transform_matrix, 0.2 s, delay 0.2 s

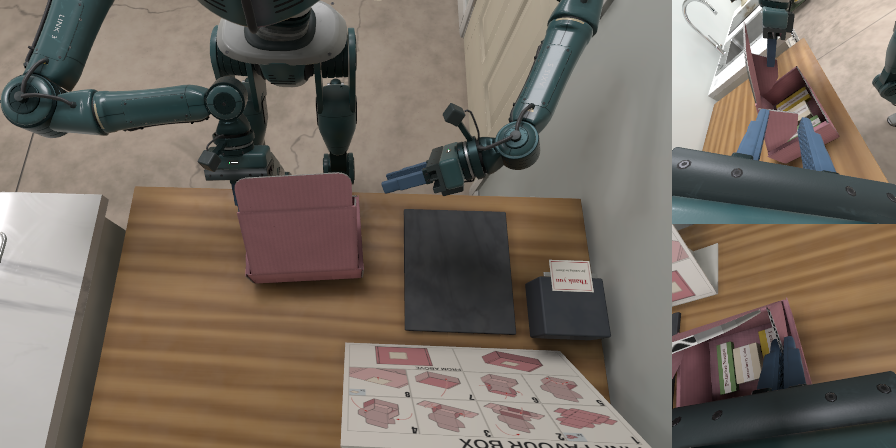R 445 -13 148, 67 6 -74, 3 -100 -6, 2. L 403 251 210, 13 -90 -42, -67 23 -71, 35. Base. Camera 724 186 920, -32 -4 -95, -5 100 -3
right matrix: 0.743 0.032 0.669 0.445 -0.015 -0.998 0.064 -0.013 0.669 -0.057 -0.741 0.148; gripper: 0.002
left matrix: -0.730 -0.670 0.134 0.403 -0.377 0.232 -0.897 0.251 0.570 -0.705 -0.422 0.210; gripper: 0.035
base: 0.000 0.000 0.000

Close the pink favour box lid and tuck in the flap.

right matrix: 0.748 0.030 0.663 0.445 -0.017 -0.998 0.065 -0.013 0.664 -0.060 -0.746 0.147; gripper: 0.005
left matrix: -0.545 -0.831 0.108 0.421 -0.083 -0.074 -0.994 0.236 0.834 -0.551 -0.028 0.231; gripper: 0.039
